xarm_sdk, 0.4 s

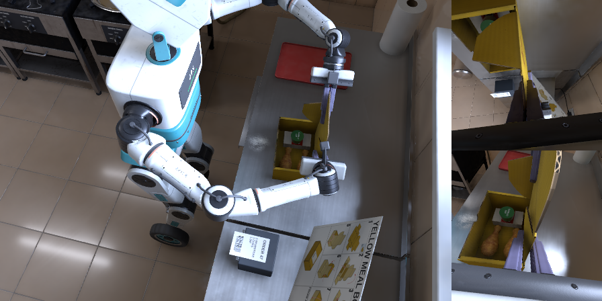R 583 -50 986, -7 72 -70, 100 9 0, 13. L 578 38 1062, 7 -72 -69, 100 10 0, 2. Base. Camera 475 -759 2185, -14 47 -87, 97 25 -2
right.set_servo_cartesian([582.7, -50.2, 985.8, -179.9, -45.9, 95.1])
right.set_gripper_position(86)
left.set_servo_cartesian([577.6, 38.3, 1061.9, 179.9, 46.1, 95.5])
left.set_gripper_position(16)
base.move(0.0, 0.0, 0.0)

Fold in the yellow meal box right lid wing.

right.set_servo_cartesian([583.4, -50.8, 985.7, -179.9, -45.9, 95.0])
right.set_gripper_position(85)
left.set_servo_cartesian([576.8, 37.8, 1061.9, 180.0, 46.1, 95.5])
left.set_gripper_position(122)
base.move(0.0, 0.1, 0.0)
